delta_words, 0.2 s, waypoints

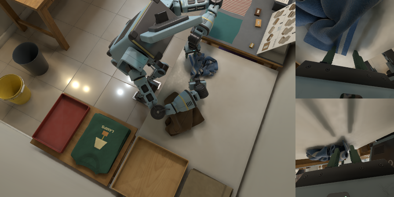R 275 1497 740, -9 67 73, -99 0 -12, 33. L 270 1527 961, 0 100 -1, -97 -1 -26, 53. Base. Camera 1543, -4 93 37, 100 4 0

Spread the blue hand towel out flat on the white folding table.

R down 5 away 5 L down 2 near 1 tipaway 0 B500500500
